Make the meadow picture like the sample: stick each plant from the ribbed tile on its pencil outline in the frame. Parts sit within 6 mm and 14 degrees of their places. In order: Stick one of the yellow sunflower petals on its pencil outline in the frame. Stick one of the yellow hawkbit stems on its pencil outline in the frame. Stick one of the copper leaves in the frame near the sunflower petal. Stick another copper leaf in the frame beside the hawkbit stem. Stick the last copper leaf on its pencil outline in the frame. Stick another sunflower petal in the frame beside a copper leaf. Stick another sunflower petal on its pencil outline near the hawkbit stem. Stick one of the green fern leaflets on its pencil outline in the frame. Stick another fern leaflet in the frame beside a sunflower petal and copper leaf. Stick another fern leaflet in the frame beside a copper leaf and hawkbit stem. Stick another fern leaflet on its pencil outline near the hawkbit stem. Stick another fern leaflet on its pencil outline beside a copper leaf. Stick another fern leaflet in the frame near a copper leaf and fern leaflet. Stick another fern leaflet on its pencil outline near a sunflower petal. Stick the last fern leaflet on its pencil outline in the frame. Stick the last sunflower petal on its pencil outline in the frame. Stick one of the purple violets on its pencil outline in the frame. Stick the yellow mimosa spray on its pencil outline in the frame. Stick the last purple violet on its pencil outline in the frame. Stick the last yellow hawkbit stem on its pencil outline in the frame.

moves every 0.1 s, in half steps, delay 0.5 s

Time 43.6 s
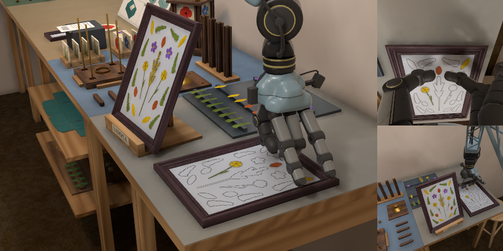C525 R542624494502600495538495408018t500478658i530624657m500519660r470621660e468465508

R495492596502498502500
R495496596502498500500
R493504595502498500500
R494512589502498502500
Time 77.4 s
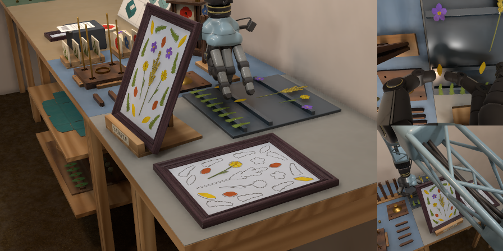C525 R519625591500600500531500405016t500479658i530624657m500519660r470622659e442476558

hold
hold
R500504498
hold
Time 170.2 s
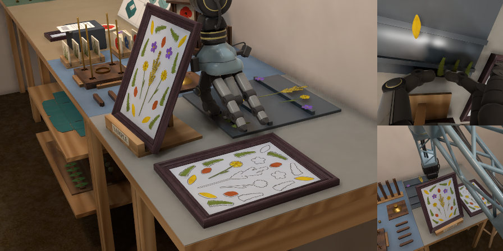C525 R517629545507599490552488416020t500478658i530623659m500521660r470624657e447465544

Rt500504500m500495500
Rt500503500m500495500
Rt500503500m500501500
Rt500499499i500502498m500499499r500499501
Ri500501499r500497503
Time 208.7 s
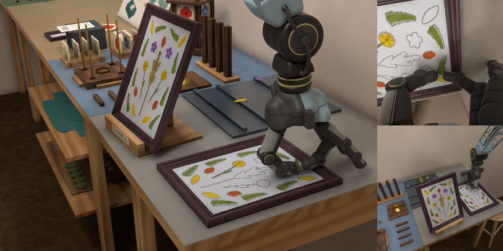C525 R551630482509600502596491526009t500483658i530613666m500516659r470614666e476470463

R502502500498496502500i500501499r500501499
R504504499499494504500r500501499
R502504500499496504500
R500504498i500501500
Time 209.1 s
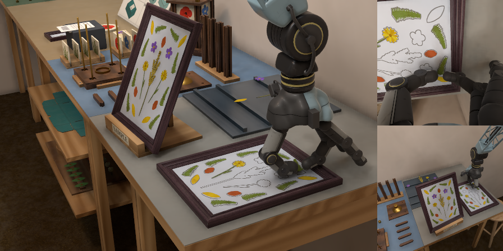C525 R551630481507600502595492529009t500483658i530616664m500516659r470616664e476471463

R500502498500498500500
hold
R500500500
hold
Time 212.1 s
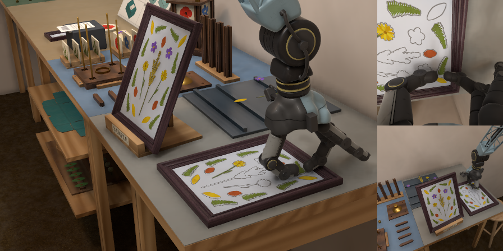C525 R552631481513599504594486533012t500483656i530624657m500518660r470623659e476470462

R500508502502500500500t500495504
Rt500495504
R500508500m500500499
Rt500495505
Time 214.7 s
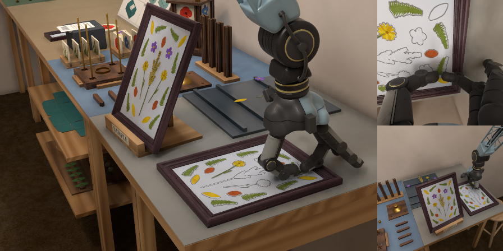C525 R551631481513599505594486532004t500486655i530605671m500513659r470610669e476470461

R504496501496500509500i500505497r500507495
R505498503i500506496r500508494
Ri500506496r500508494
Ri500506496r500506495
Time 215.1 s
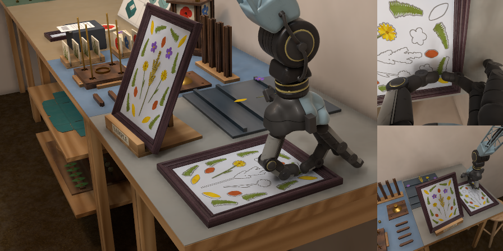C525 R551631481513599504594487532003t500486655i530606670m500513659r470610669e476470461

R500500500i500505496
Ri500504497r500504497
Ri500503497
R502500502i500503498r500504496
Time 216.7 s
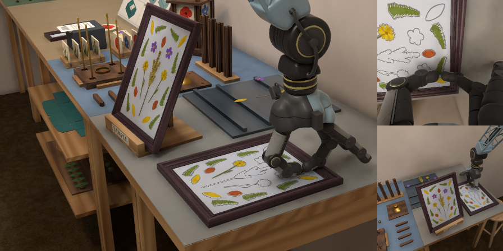C525 R553631482508600503594492533003t500485657i530622659m500512659r470622659e477472462

R498504498503500493500
hold
hold
hold
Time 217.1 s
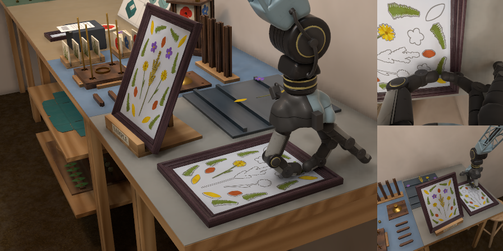C525 R553631482508600503594492533003t500485657i530621660m500512659r470622660e477472462

R502504500i500501500m500501500r500500499
R502504502t500497501i500502499m500502500r500502498
R504502501t500496502i500503498m500504501r500503497
Rt500495502i500502498m500504501r500503497
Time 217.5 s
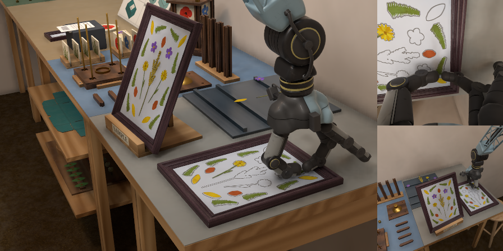C525 R553631482511599504594488533003t500486656i530621660m500512660r470622660e477471462

R502500500m500504501
R500498500t500496502m500503500r500501499
R500496500t500496502i500504496
R500494500t500496502i500505496
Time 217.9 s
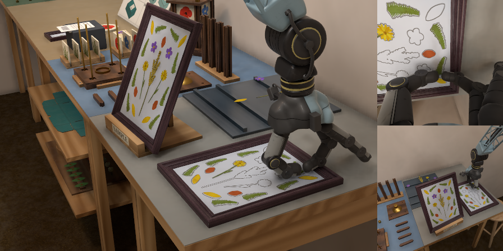C525 R553631482511599504594489533006t500484656i530623658m500514660r470623658e477472462

Rm500501500
Rt500500499i500503497
Rt500501499
hold
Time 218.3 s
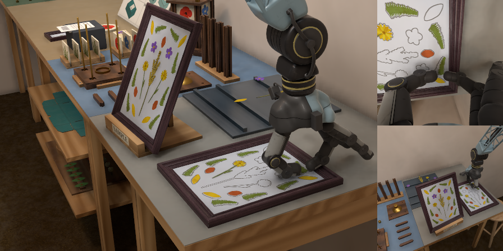C525 R553631482511599504594489533013t500481658i530621660m500518660r470625656e477471462

R498500500t500501500m500499500
R494496499
R487494498
R483494497497508505500m500499500
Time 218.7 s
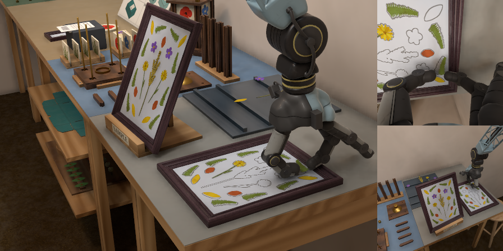C525 R553630482511599504594489533016t500479658i530625657m500519660r470625656e476471462

R481498497496516511500
R484502499497518515500
R483502495497516515500
R491500498498510511500
hold
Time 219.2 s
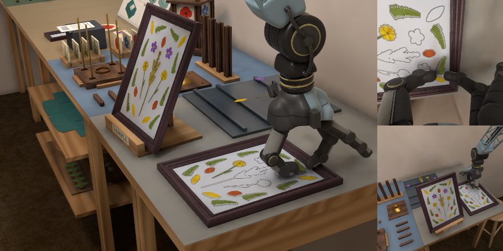C525 R552629482510599504594489532014t500480658i530625656m500518660r470625656e476469463

hold
hold
R498494498498500502500t500498500m500502500
R498490498499500504500t500495500m500506500
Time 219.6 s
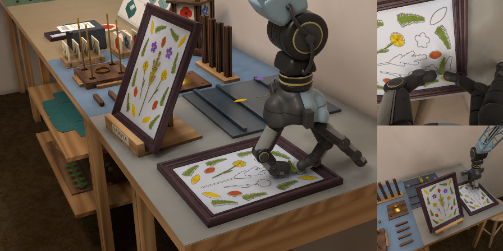C525 R548630481501600500598499520014t500480658i530625656m500517660r470625656e476471465

R496492499499500508500t500492500m500511500
R494498499498500511500t500490500m500514499
Rt500488501m500516499
Rm500514499
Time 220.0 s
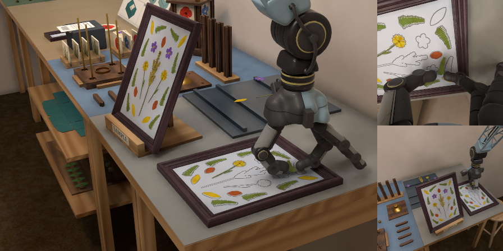C525 R548630481500600500598500520014t500480658i530625656m500517660r470625656e477471466

hold
Rt500497500
R500500500t500499499m500501500
Rm500498500
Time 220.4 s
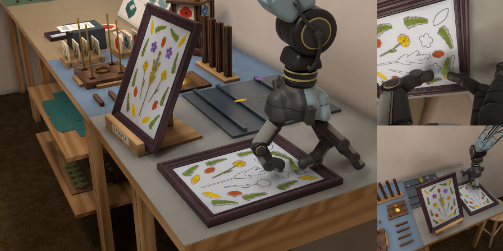C525 R547628481494600499598506520035t500472658i530625656m500530660r470625656e477472466

Rt500498502m500499503
R500494500t500495505m500501507
R498486500500500502500t500496505m500502507
R496488499m500500505
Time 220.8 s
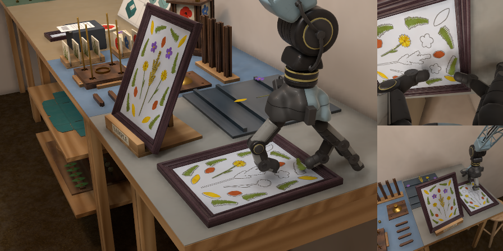C525 R547628481494600499598506519053t500465658i530625656m500541659r470625656e477472466

R496496499498500502500m500498503
R496500499
Rm500497500
hold
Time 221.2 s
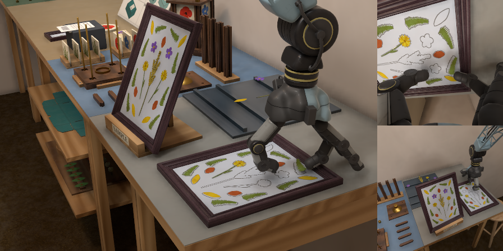C525 R547627481493600499598507519057t500461661i530625656m500541664r470625656e477471466

Rm500498498
hold
Rm500499499
Rm500499499
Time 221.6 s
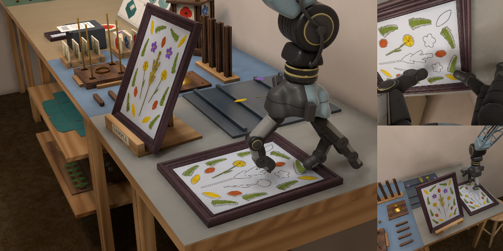C525 R546627481492600498598508519057t500460664i530625656m500540668r470625656e477471466

Rm500500499
R498496500t500496506m500505506
R496490499m500506508
R489490498502500498500m500506508
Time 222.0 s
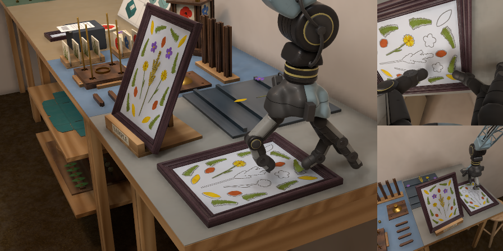C525 R546626480492600498598508519054t500460663i530625656m500538666r470625656e477471466

R483496497501500496500
R483500497501500496500
Rt500501500
Rt500500499m500499499
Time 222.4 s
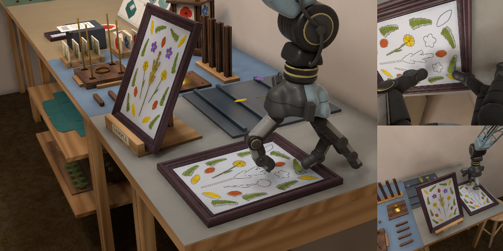C525 R545626480492600498598508519059t500458666i530625656m500541669r470625656e476470466

Rt500499500m500498498
Rt500499500
Rm500499498
hold
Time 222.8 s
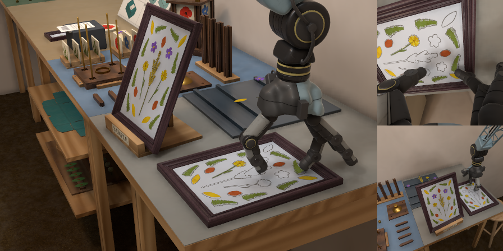C525 R542625480495600499598505520066t500456670i530625656m500545675r470625656e474467465

hold
R496498499t500499501m500501500
R494496499t500496506m500505506
R487496498t500495506m500507507
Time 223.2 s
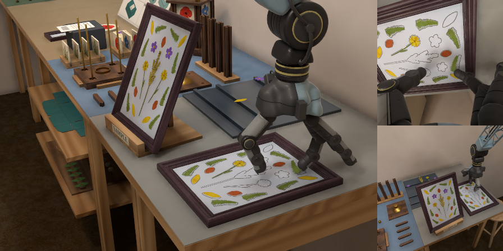C525 R543625480495600499598506520064t500455670i530625656m500543673r470625656e474467465

R483500497498500502500m500506506e497496492
R487502496t500498502m500503503e499500492
Re499502496
Rm500499500
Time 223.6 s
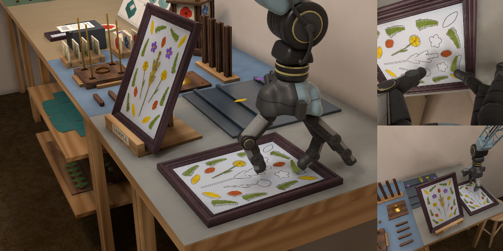C525 R542625480495600499598506520065t500455670i530625656m500543673r470625656e474466465

Rm500498500
Rm500498499
Rm500498499
Rm500498499
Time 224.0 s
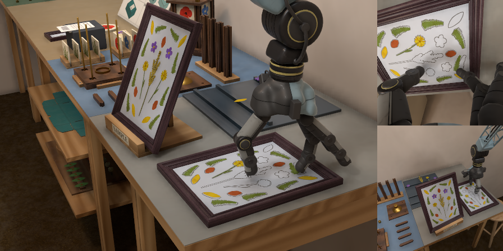C525 R540625479494600498598506520078t500450676i530625656m500551680r470625656e473466464

Rm500499499
hold
Rm500500499
Rt500499500m500502499
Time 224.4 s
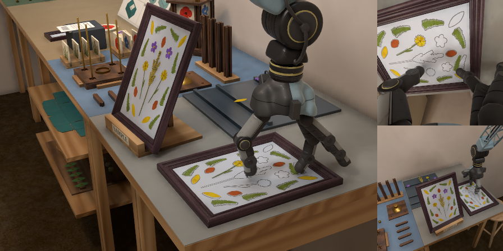C525 R540625479494600498598507520076t500449676i530625656m500549680r470625656e473466464

R496498501t500495500m500506499
R492496499t500492500m500511500
R485498497t500490500m500514500
R479500496m500512500
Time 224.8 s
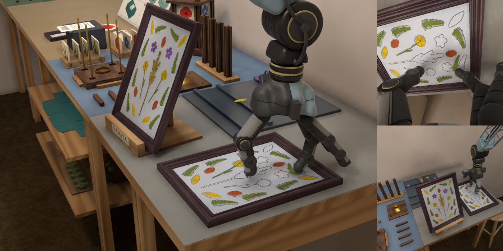C525 R540625479494600498598507520075t500449676i530625656m500548678r470625656e473466464

R485500497m500508499
hold
Rm500501500
R500500500m500499500
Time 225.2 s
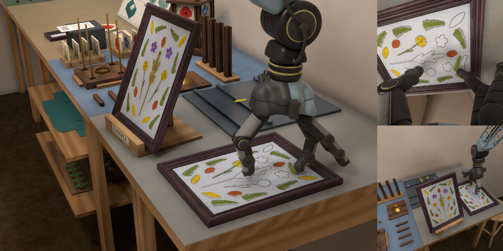C525 R538624479494600498598507520088t500444676i530625656m500556678r470625656e473465464

Rm500497501
Rm500496501
Rm500496501
Rm500497500
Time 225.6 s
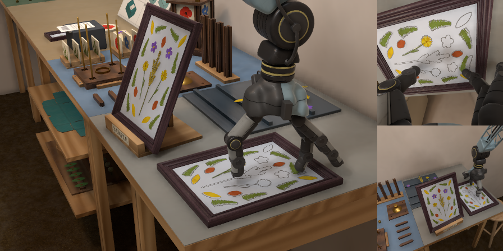C525 R536624479494600498598507520103t500439676i530625656m500566677r470625656e472464464

R498500500t500493500m500504500
R496498499t500490500m500510500
R487496498t500488500m500515499
R477498496t500491500m500513499
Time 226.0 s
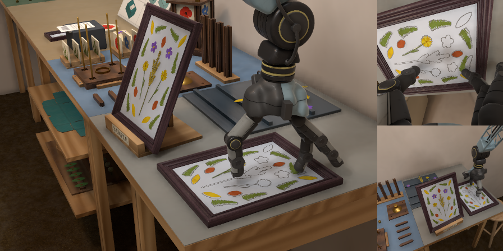C525 R536625479494600498598507520100t500439676i530625656m500562678r470625656e472464464

R479500496m500509499
R489502496
Rm500501500
Rm500499500
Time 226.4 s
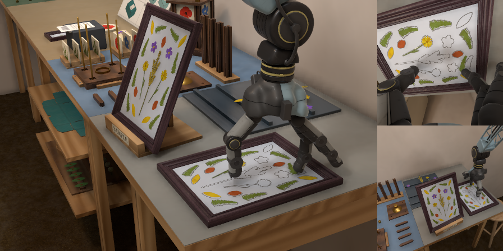C525 R535624478494600498598507520113t500432676i530625656m500568678r470625656e471463464

Rm500498500
Rm500497500
Rm500497501
Rm500497501
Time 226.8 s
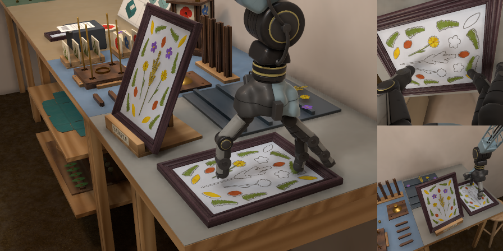C525 R532624478494600498598506520129t500426676i530625656m500579677r470625656e470461464

Rt500496500m500501501
Rt500493500m500506500
R498498500t500490500m500511500
R498502500502500498500t500490500m500513499
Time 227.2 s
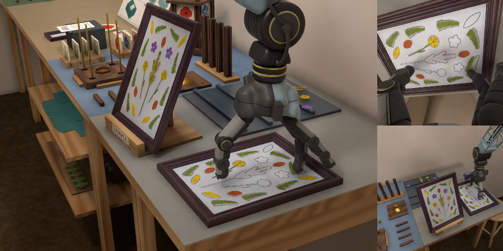C525 R532624478494600498598507520128t500425676i530625656m500576677r470625656e470462464

R498504500m500510499
Rm500506499
R500502500
Rm500499500
